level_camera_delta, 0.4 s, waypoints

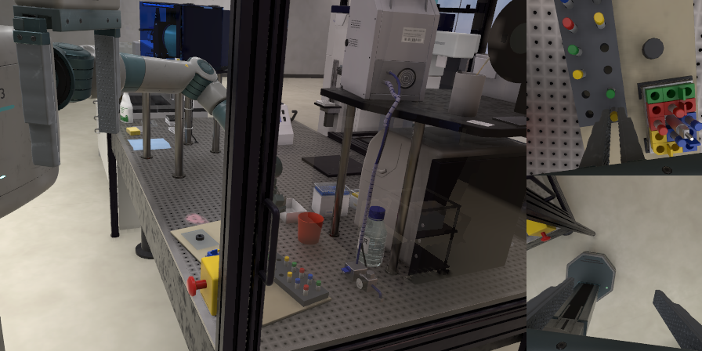R -197 150 505, 0 100 0, -14 0 -99, 128. L 42 677 1223, 1 100 0, -83 1 -56, 12. Base. Camera 1597, 2 34 94, 100 -7 0

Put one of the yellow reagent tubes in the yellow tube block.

R501500500 L490454500500500500488 B500500500
